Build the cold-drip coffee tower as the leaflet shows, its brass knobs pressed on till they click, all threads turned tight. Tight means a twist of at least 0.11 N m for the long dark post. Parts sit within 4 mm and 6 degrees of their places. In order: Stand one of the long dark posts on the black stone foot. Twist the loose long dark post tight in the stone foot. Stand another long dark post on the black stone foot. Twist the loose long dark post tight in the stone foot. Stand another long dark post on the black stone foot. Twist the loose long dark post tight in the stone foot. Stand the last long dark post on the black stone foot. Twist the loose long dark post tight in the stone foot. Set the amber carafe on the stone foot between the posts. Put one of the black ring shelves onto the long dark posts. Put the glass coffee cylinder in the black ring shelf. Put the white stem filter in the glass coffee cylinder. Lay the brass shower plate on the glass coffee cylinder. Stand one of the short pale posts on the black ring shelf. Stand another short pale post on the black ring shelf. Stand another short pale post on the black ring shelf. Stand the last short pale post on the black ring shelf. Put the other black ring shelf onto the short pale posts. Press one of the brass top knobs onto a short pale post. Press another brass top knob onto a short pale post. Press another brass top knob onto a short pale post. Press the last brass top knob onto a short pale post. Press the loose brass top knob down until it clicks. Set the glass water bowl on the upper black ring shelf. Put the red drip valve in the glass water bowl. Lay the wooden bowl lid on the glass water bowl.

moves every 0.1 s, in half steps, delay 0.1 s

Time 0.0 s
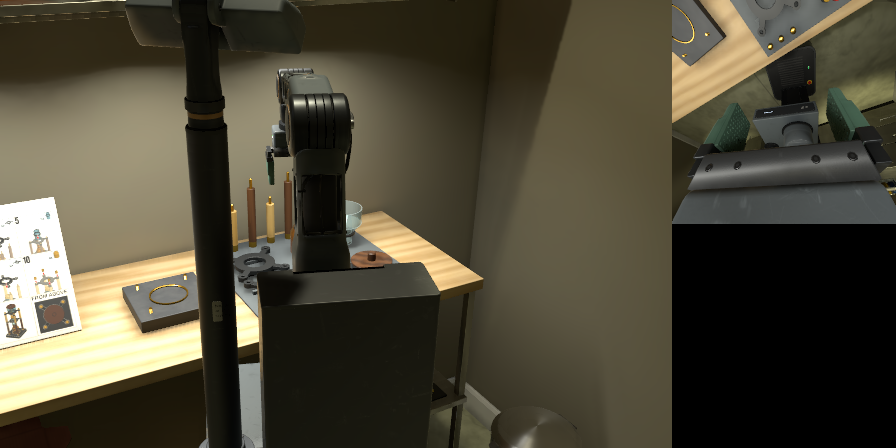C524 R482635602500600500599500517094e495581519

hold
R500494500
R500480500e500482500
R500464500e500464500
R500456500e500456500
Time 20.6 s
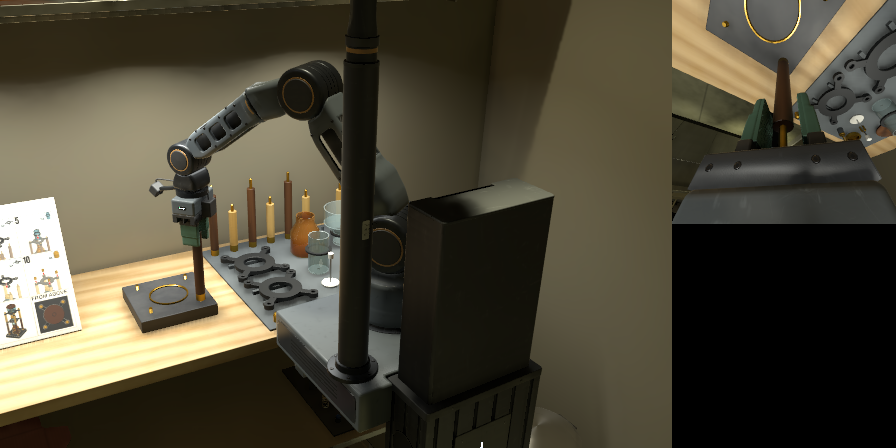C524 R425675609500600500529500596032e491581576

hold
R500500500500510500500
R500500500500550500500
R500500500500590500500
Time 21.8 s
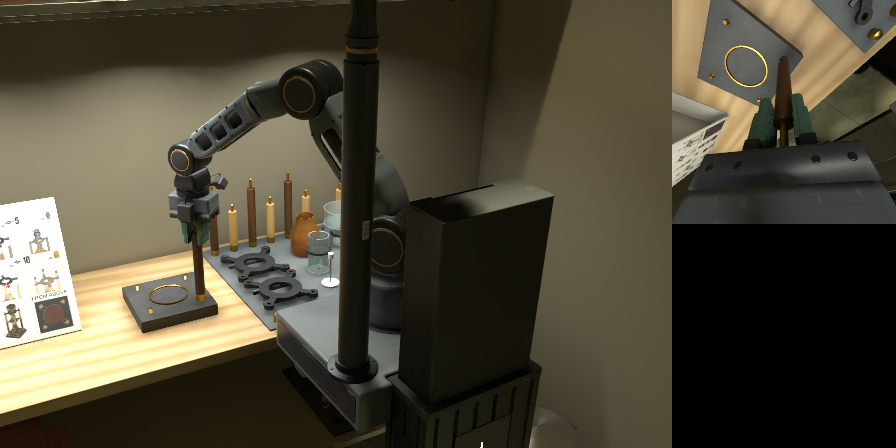C524 R426675608500600500588500452021e491581576

R500502500502612500500
R500502500502614500500
R500502502502614500500
R500500502502606500510
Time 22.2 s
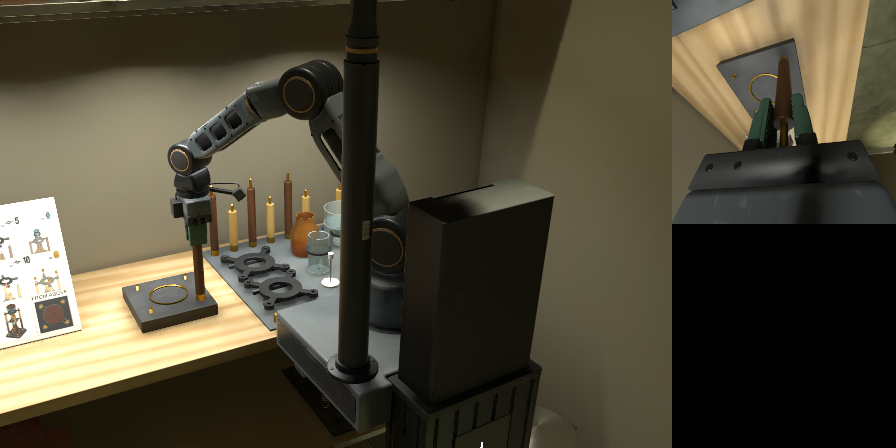C524 R426675608500600500520500402021e491581576

R500500500500566500509
hold
hold
R500500500502492500500
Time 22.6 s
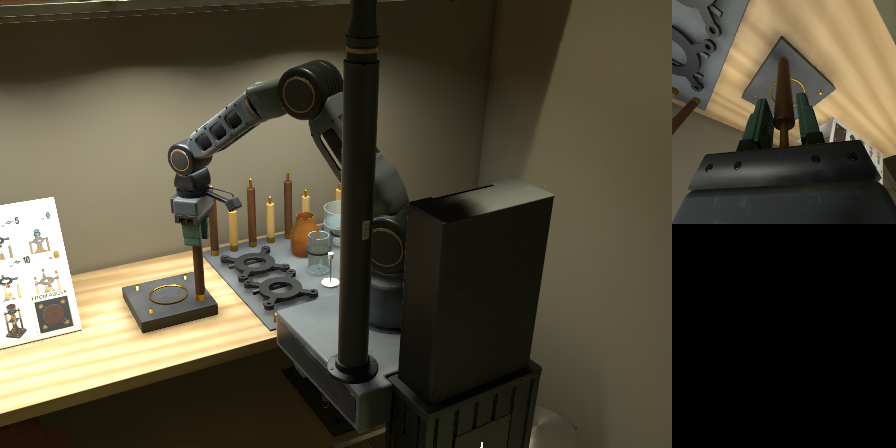C524 R426675608500600500480500402031e491581576

R500500500502450500500
R500500500500406500500
R502500500498388500500
R502500502498386500500
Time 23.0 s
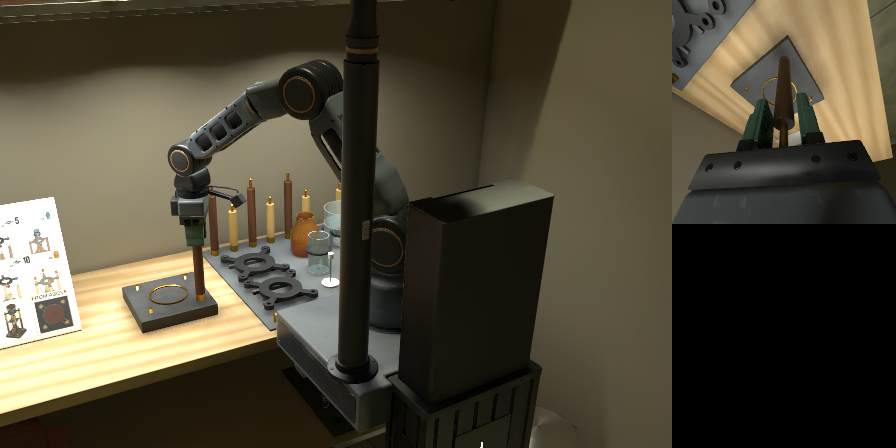C524 R426675608500600500527500404030e491581576

R500500500500386500500
R500500500500384500500
R500500500500384500500
R500500500500384500500
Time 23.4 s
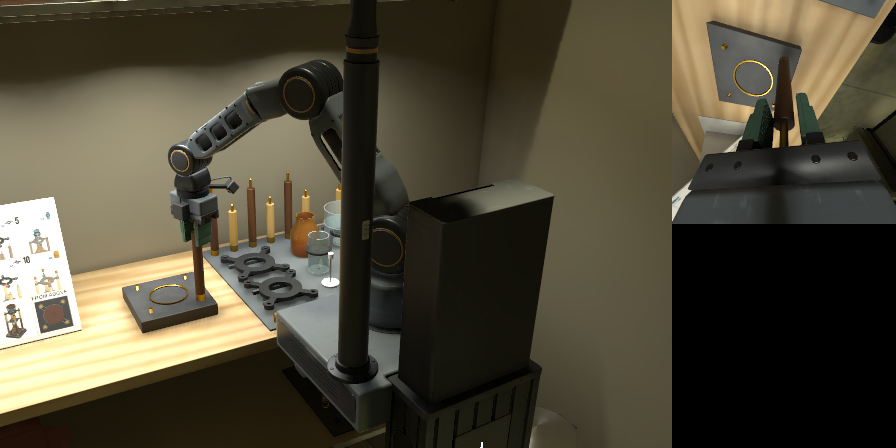C524 R426675608500600500587500450030e491581576

R500500500500384500500
R500500500498386498500
R500500500498386498500
R500500500500384500500
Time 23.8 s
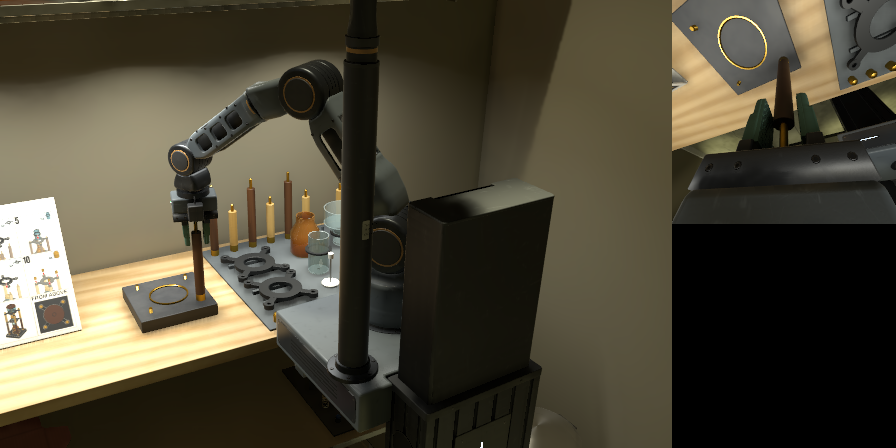C524 R426675608500600500589500546030e490581576

R500500500500384500500
R500500500500384500500
R500500500498386500500
R500498500498386500500
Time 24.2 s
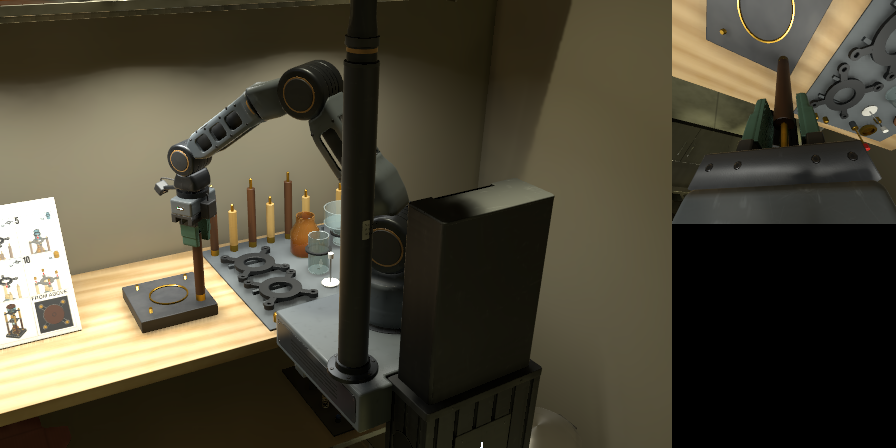C524 R426675608500600500520500598030e491581576

R500500500500384500500
R500500500500384500500
R500500500500384500500
R500500502500384500500
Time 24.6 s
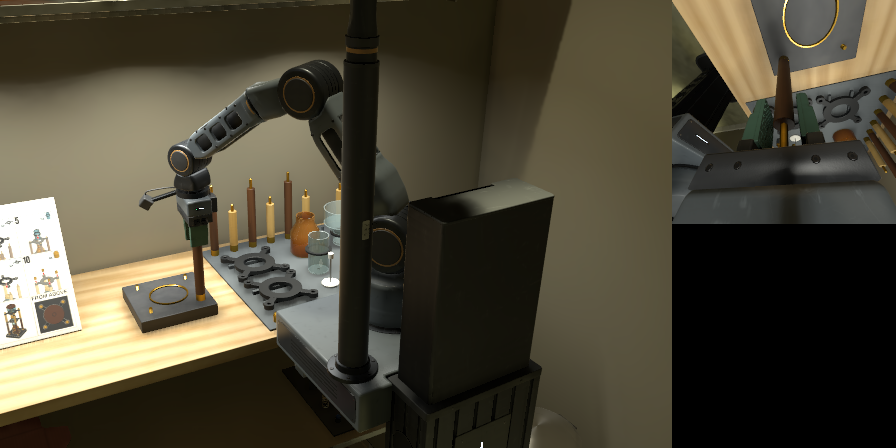C524 R426675608500600500437500578030e491581576

R502500500500386500500
R502500500498386500500
R500500500498384500500
R500500500500384500500
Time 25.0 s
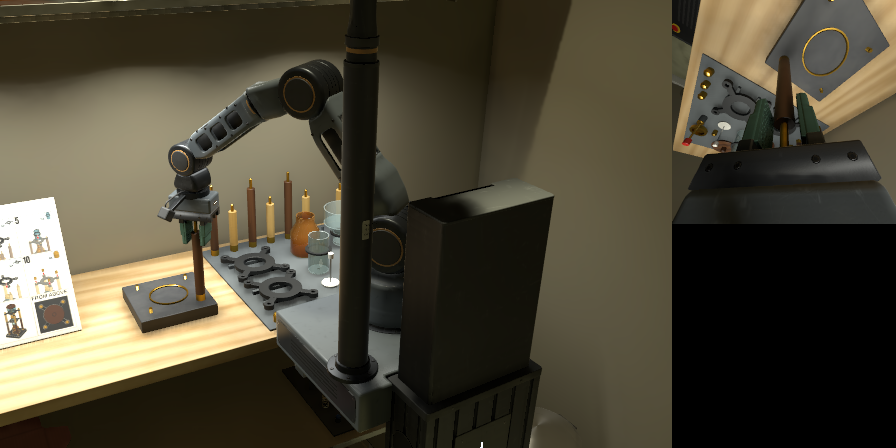C524 R426675608500600500400500501030e491581576

R500500500500386500500
R500498500500394500484
R500500500500434500500
R500500500500478500500
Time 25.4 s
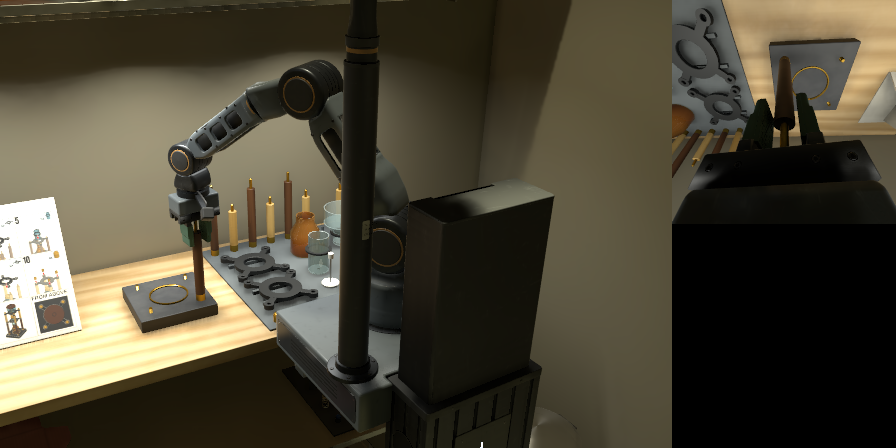C524 R426675608500600500430500428030e491581576

hold
hold
hold
hold
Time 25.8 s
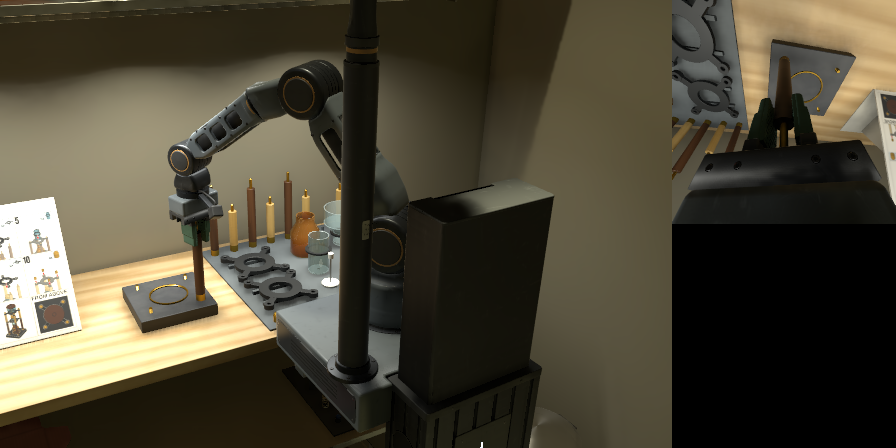C524 R426675608500600500433500426021e491581576

hold
R500500500500548500504
R500500500500598500500
R500500500500614500500
R500500500502614500500
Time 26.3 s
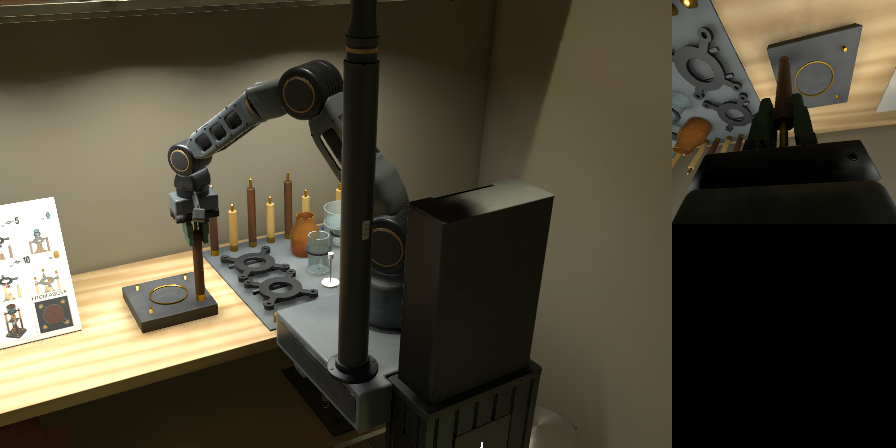C524 R426675608500600500403500475021e491581576

R500500500502616500500
R500500502502616500500
R500500502500616500500
R500500500500614500500
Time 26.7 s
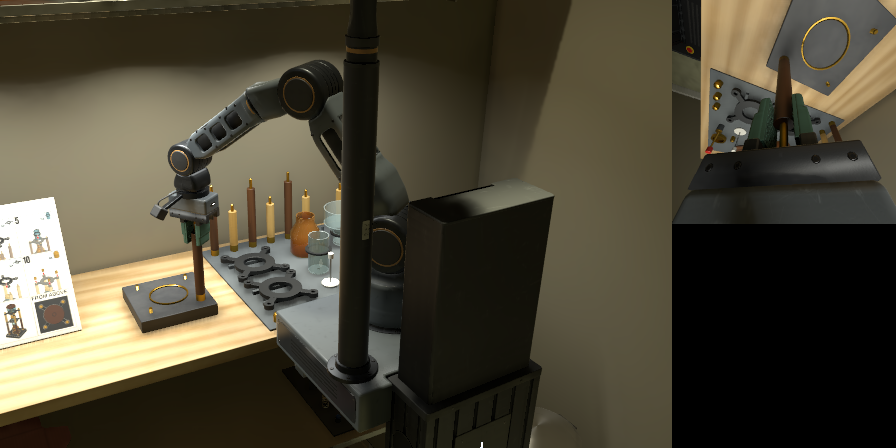C524 R426675608500600500420500559021e491581576

R500500500502614500500
R500500500502616500500
R500500500500616500500
R500500502500616500500
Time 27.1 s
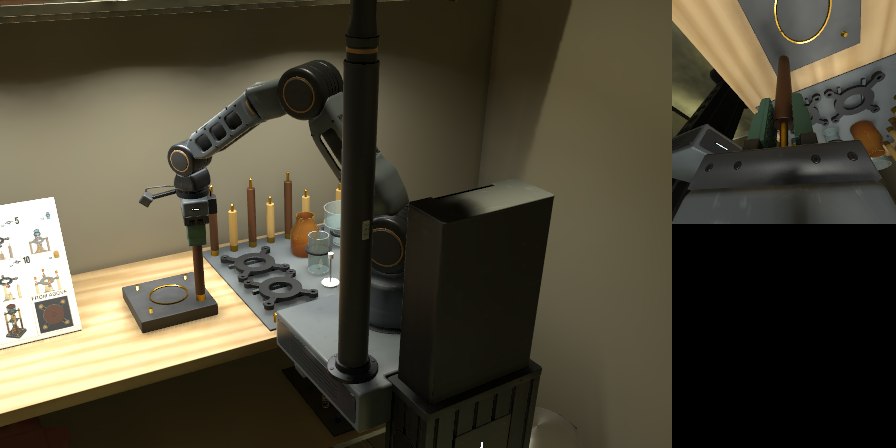C524 R426675608500600500495500600021e491581576

R500500500502616500500
R500500500502614500500
R500500502502614500500
R500500502502616500500
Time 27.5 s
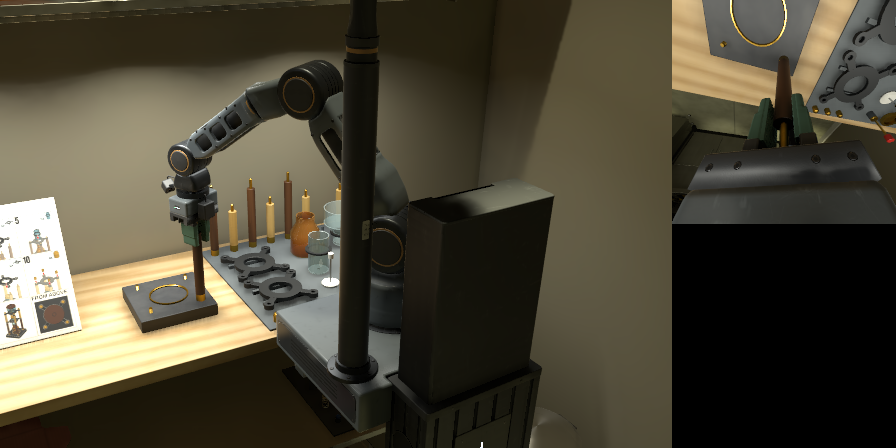C524 R426675608500600500574500567021e491581576

R502500502502616500500
R502500500502616500500
R500500500502614500500
R500500500500614500500
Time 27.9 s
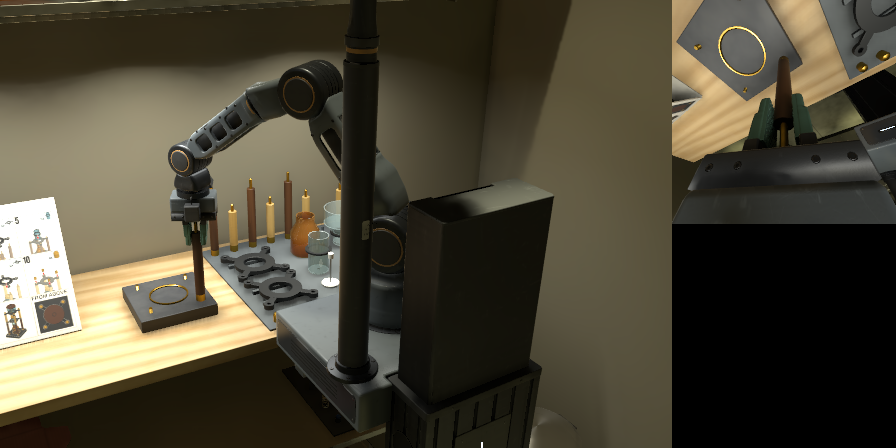C524 R426675608500600500599500485021e491581576

R500500500500616500500
R500500500502616500500
R500500500502616500500
R500500502500616500500
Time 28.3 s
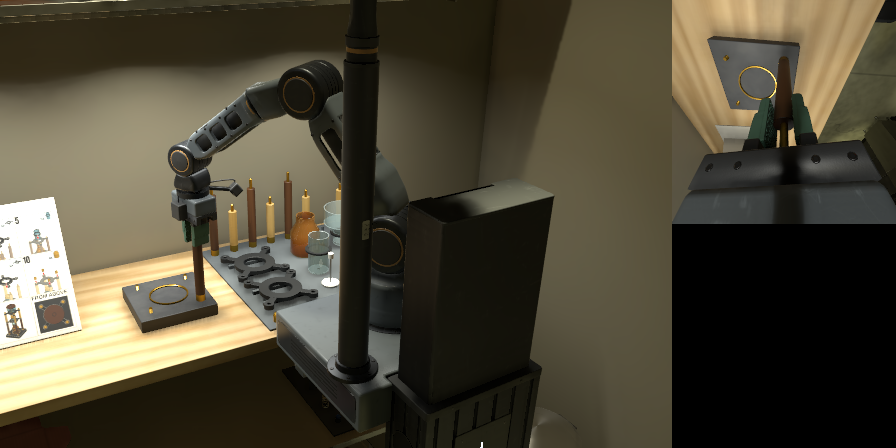C524 R426675608500600500551500414021e491581576

R500500502500614500500
R500500500502606500510
R500500500502566500509
R500500500500522500500
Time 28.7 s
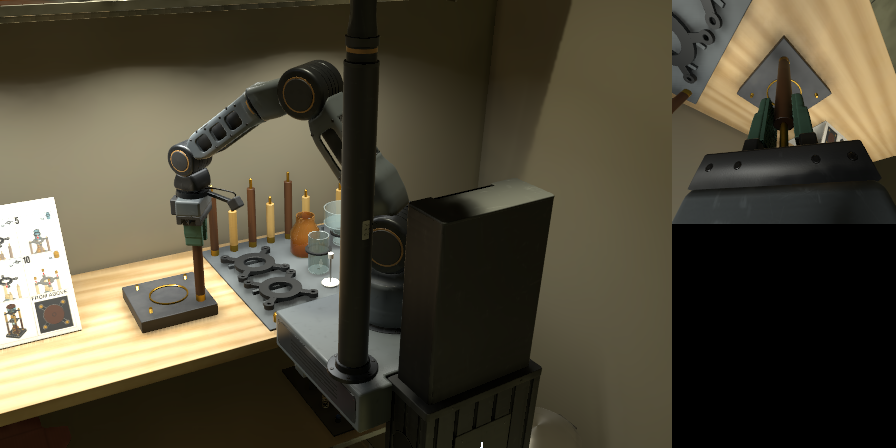C524 R426675608500600500482500402027e491581576

R502500500500504500500
R502500502500492500500
R500500500500450500500
R500500500500406500500
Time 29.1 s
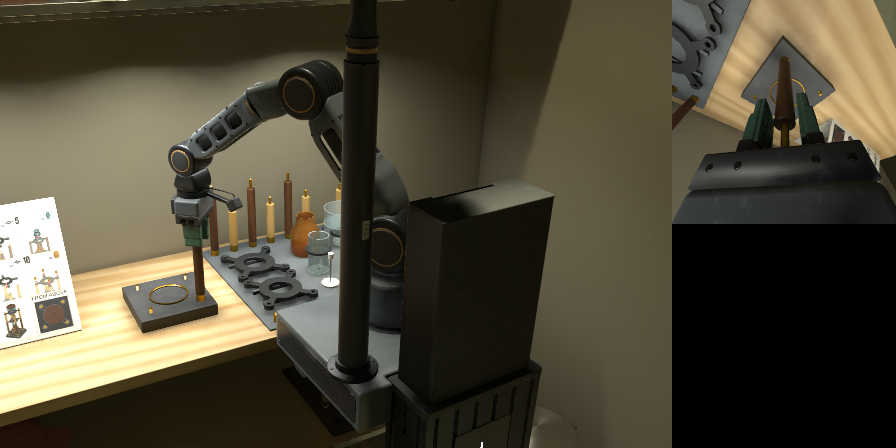C524 R426675608500600500496500400030e491581576

R500500500500388500500
R500500500500386500500
R500500500500384500500
R500500500500384500500
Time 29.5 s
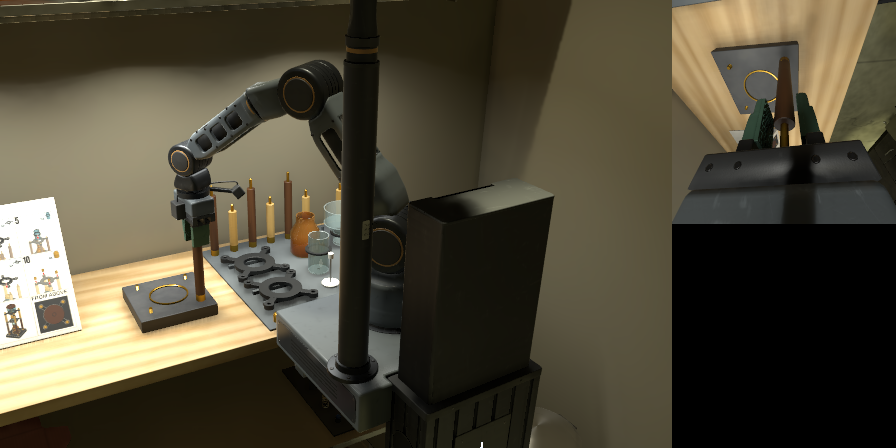C524 R426675608500600500574501433030e491581576

R500500500498386498500
R500500500498386498500
R500500500500384500500
R500498500500384500500
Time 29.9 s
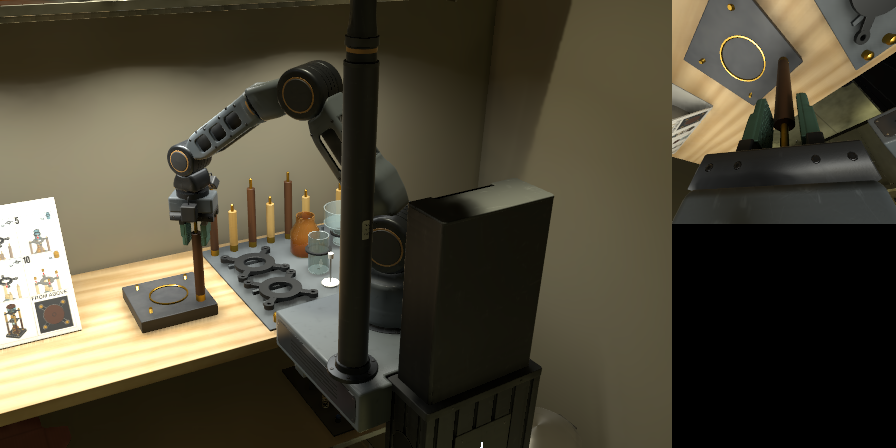C524 R426675608500600500599500514030e490581576

R500498500498384500500
R500500500498384500500
R500500500500386500500
R500500500500386500500
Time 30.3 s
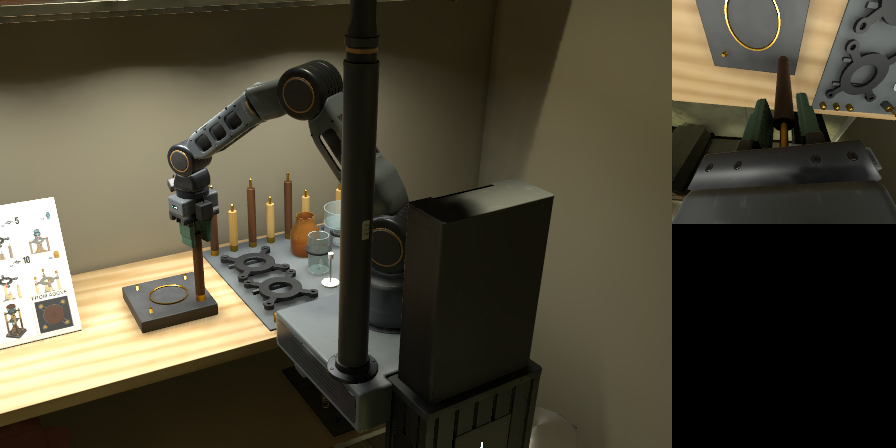C524 R426675608500600500551500586030e491581576

R500500500500384500500
R502500500498384500500
R502500500498384500500
R500500500500386500500
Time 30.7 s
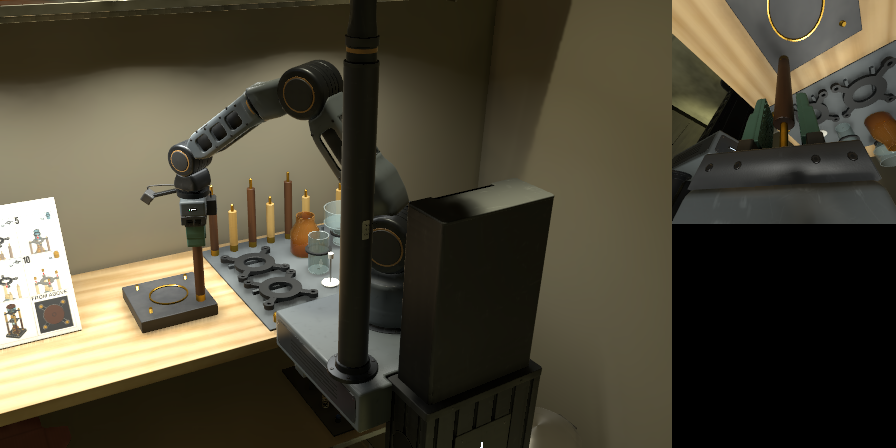C524 R426675608500600500466500594030e491581576

R500500500500386500500
R500500500500384500500
R500500500500384500500
R500500500500386500500
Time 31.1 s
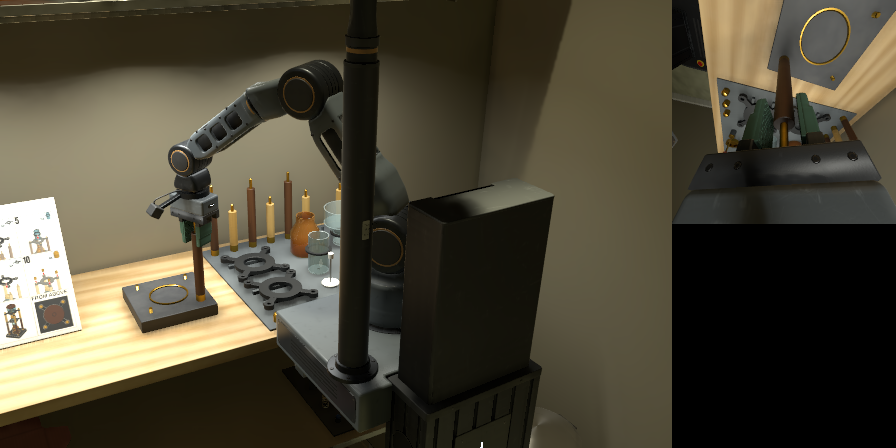C524 R426675608500600500406500533030e491581576

R500500500500386500500
R500500500500384500500
R500500500498384500500
R500500500498392498484
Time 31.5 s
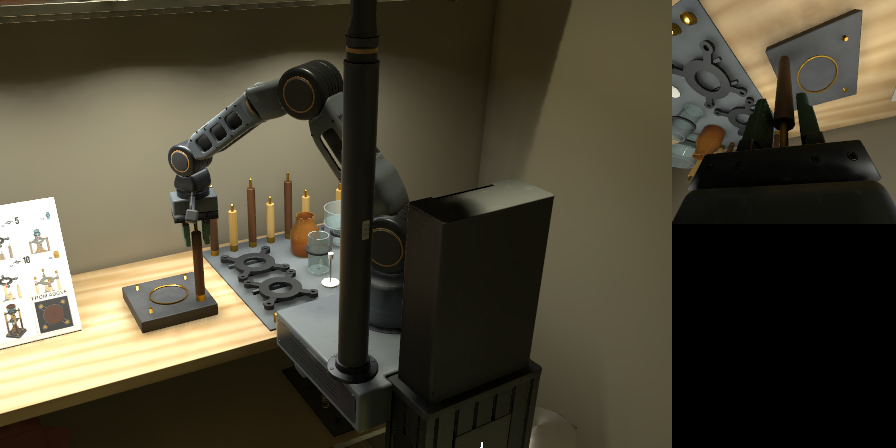C524 R426675608500600500410500457030e491581576

R500500502500434500500
hold
R502498500
R502500500500500500500
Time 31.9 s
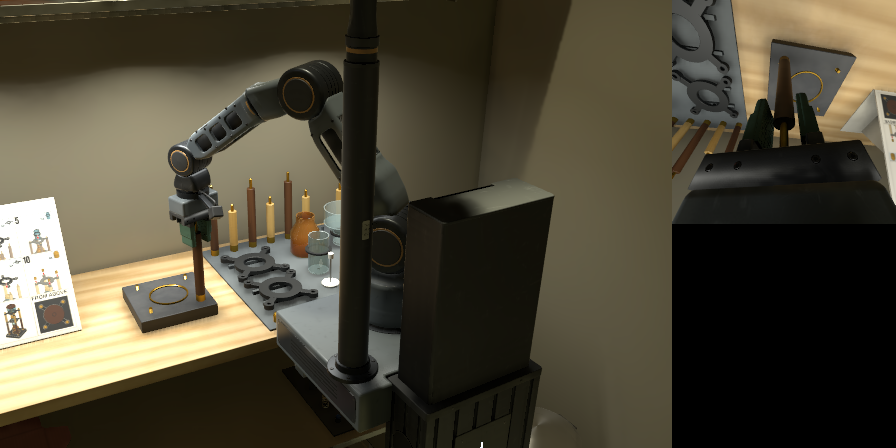C524 R426675608500600500433500425025e490581576

R500500500
hold
hold
R502500500500500500504
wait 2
R500500500500550500500
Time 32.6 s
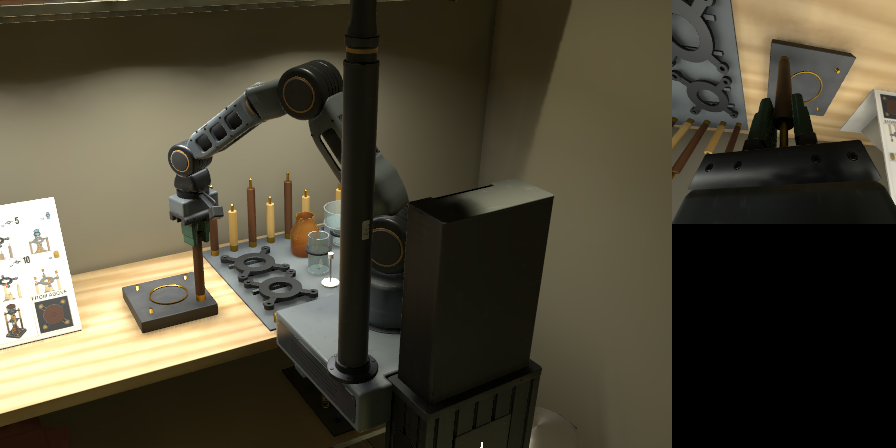C524 R426675608500600500434500425021e491581576

R500500500500598500500
R500500500500614500500
R500500500502616500500
R500500500502616500500
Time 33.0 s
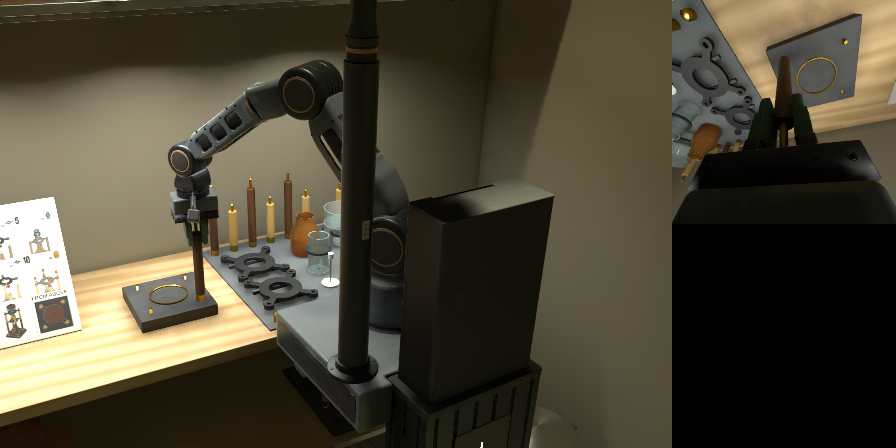C524 R426675608500600500403500475021e491581576

R500500500500614500500
R500500500500614500500
R500500500500616500500
R500500500500616500500
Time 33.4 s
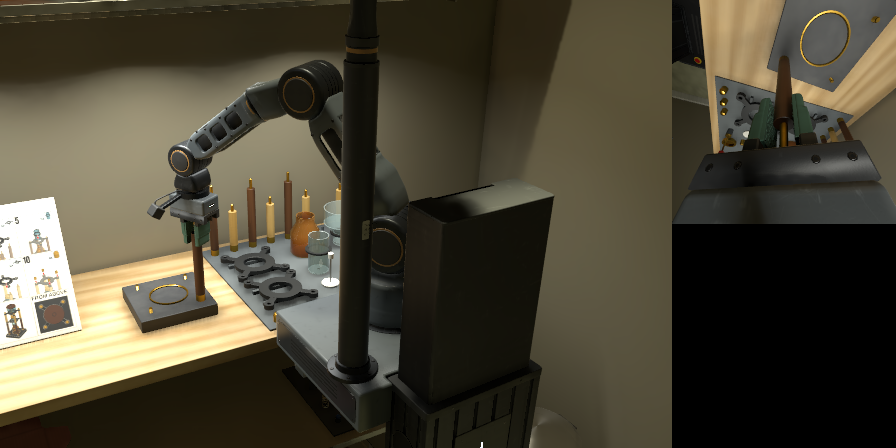C524 R426675608500600500419500559021e491581576

R500500500502616500500
R500500500502616500500
R500500502500616500500
R500500502500616500500
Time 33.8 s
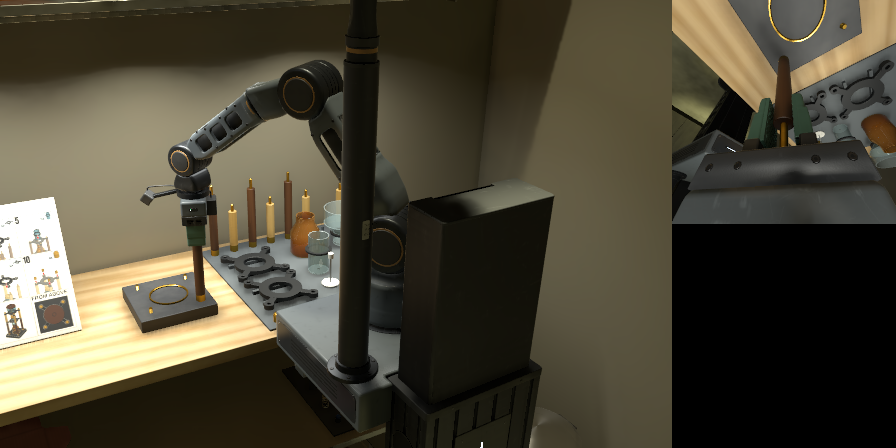C524 R426675608500600500495500600021e491581576

R500500500502614500500
R500500500502614500500
R500500502502616500500
R500500502500616500500
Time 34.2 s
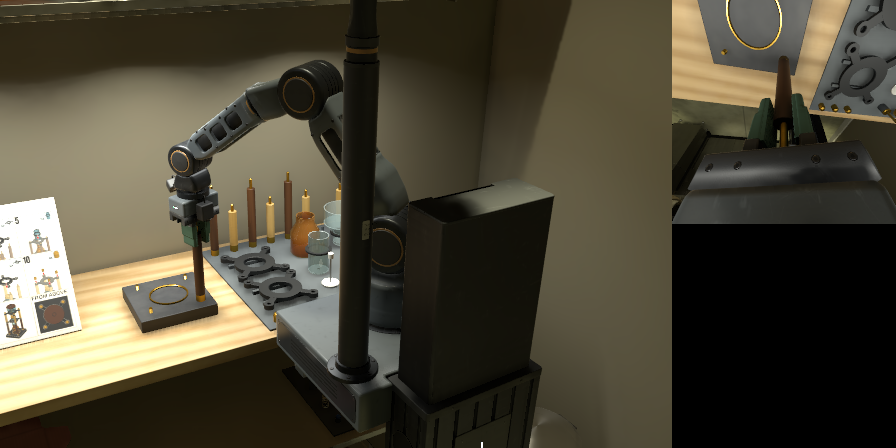C524 R426675608500600500574500567021e491581576

R500500502500616500500
R500500500502616500500
R500500500502614500500
R500500502500614500500
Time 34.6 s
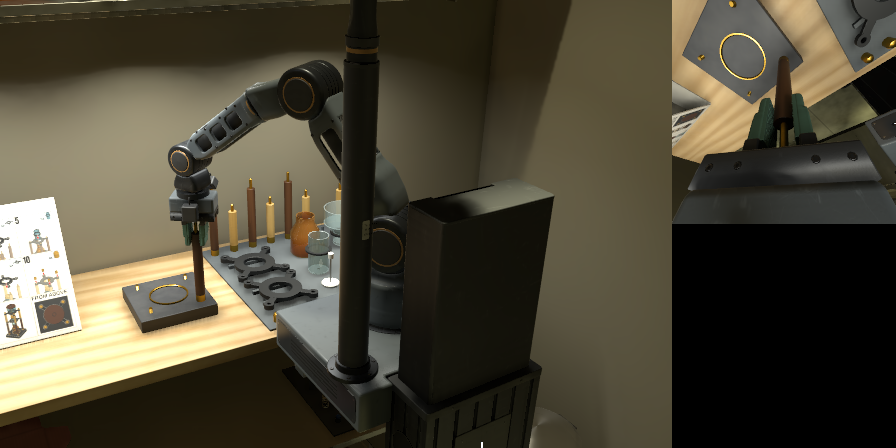C524 R426675608500600500597500474021e491581576

R502500502500616500500
R502500500502616500500
R502500500502616500500
R500500502500616500500
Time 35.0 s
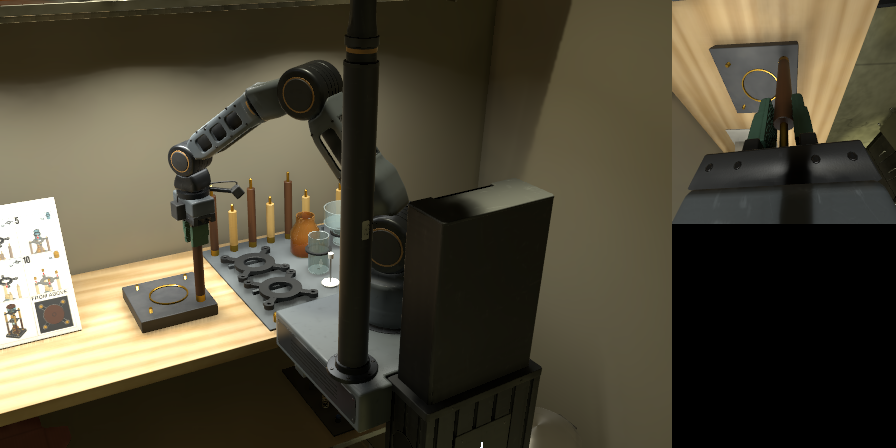C524 R426675608500600500551500414021e491581576

R500500502500608500510
R502500500502566500509
hold
R500500500500502500500
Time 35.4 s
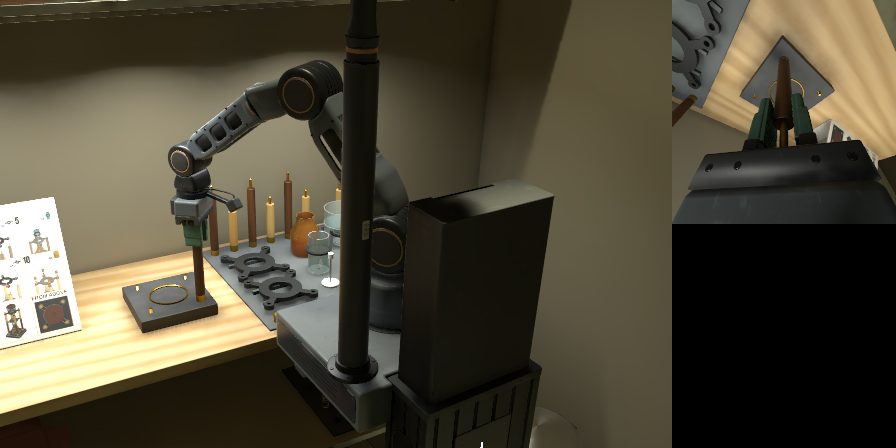C524 R426675608500600500480500402022e491581576

R500500500
hold
R500500500500492500500
R500500500500452500500
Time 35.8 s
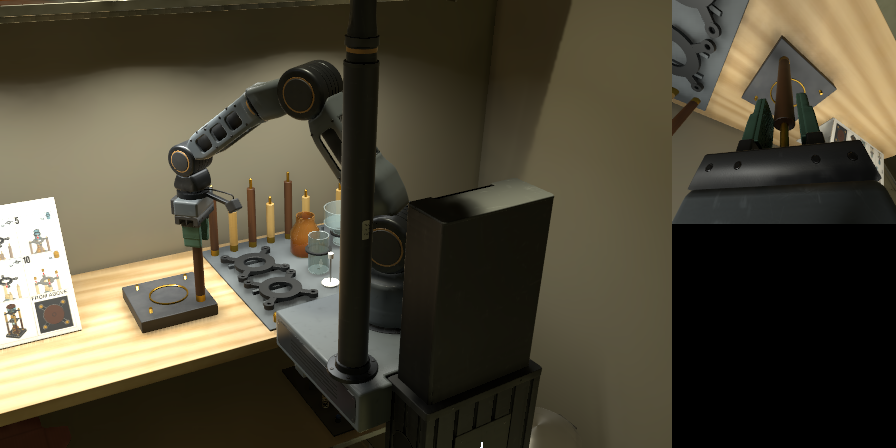C524 R426675608500600500480500402030e491581576

R500500500500408500500
R500500500500388500500
R500498500500384500500
R500498500500384500500
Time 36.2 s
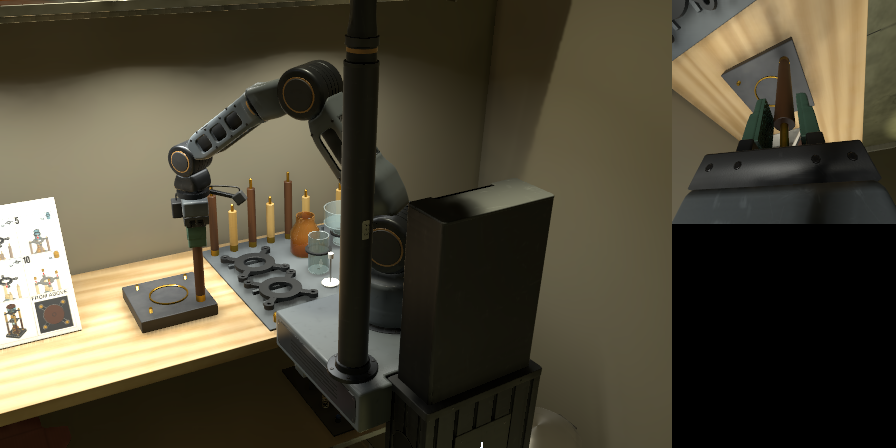C524 R426675608500600500547500412030e491581576

R500500500500384500500
R502500500500384498500
R502500500500386498500
R500500500498386500500
